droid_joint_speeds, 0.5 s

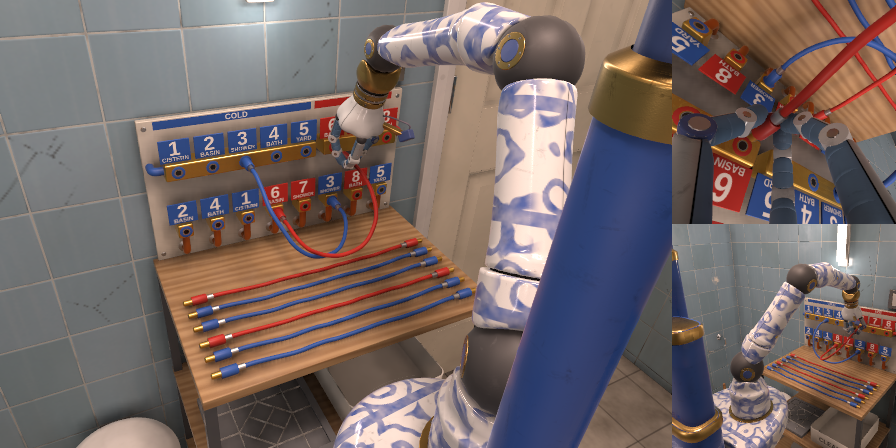R joints 45 30 39 84 -15 53 -103, 617 -139 215, 34 5 -94, -14 99 0, 8, tips 0 -25 145, 4 1 145, -6 2 147. Torso joints 461. Base. Camera -172 389 675, 70 -46 -54, -52 -85 4

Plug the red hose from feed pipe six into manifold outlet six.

[-0.18, 0.14, -0.08, -0.29, -0.07, 0.23, 0.13, 0.78, 0.000, 0.016, -0.012, -0.016, -0.008, -0.024, 0.016, -0.010, -0.026, 0.000, 0.000, 0.000, 0.000]
